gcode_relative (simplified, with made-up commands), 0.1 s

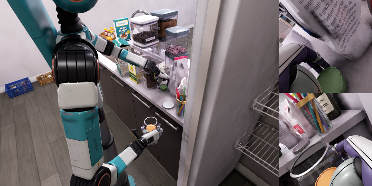R 291 21 901, 27 91 -30, 96 -28 0, 79, tips 14 3 123, 20 101 120, 3 93 123, -13 95 120, -28 92 103. L 514 317 946, 0 9 -100, -100 -3 0, 54, tips 15 -11 122, 24 -80 123, 6 -80 123, -8 -30 73, -16 -31 64. Camera 73 -610 1650, 21 78 -59, 94 -32 -9

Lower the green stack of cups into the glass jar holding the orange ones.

T1 G91 G1 X-1.1 Y0.7 Z0.1 A0.0 B0.0 C0.0 S63.7
T2 G91 G1 X-1.9 Y1.2 Z0.2 A0.0 B0.0 C0.0 S39.1
T2 M100 (ring) 0.1 0.3 -1.2
